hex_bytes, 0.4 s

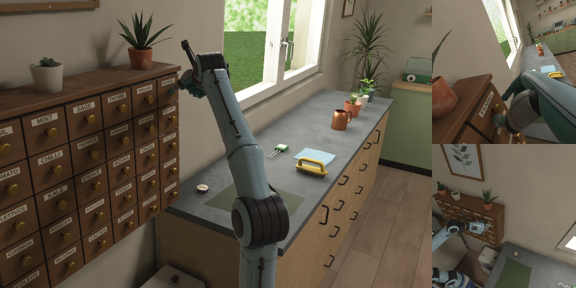R -115 331 1257, -70 56 44, 53 0 85, 21, tips 18 29 148, 18 83 149, 7 52 88, -12 48 79, -25 46 71. Camera 886, 1 39 92, 100 -3 0

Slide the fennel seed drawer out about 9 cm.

800802892800800800E218028228018037C9801800800800800800800800800800
